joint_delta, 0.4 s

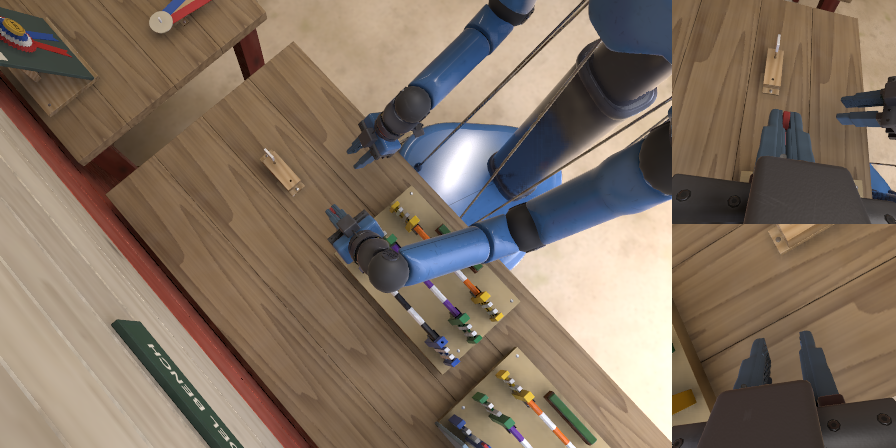R joints -20 -20 117 -11 -65 26, 420 -132 86, 56 2 -83, -5 -100 -5, 30. L joints -7 16 99 46 -95 -56, 542 -5 234, 12 -74 -66, -97 -21 7, 5. Torso joints 759. Base. Camera 658 224 1506, -8 -16 -98, -90 44 0

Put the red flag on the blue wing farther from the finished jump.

R501501499500500500501 L615461604538428468495 B500500500
